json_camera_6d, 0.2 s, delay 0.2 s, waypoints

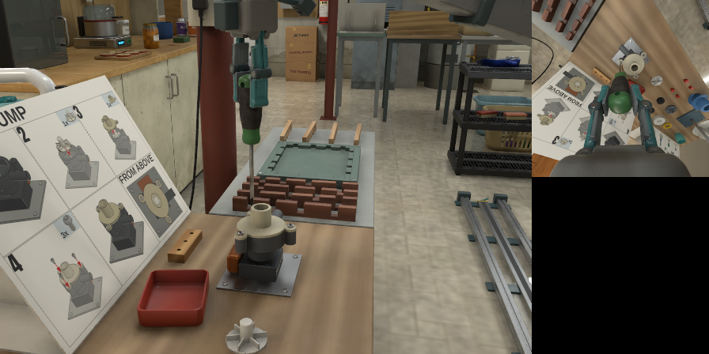R -22 -120 715, 0 94 35, 56 29 -78, 32. Base. Camera 407, 0 -94 -35
{"arm": {"position": [-0.022, -0.120, 0.715], "rotation": [0.830, -0.199, 0.522, 0.558, 0.289, -0.778], "gripper": 0.032}, "base": [0.000, 0.000, 0.000]}

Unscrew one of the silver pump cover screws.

{"arm": {"position": [-0.021, -0.120, 0.715], "rotation": [0.868, 0.171, -0.467, -0.497, 0.306, -0.812], "gripper": 0.000}, "base": [0.000, -0.001, 0.000]}
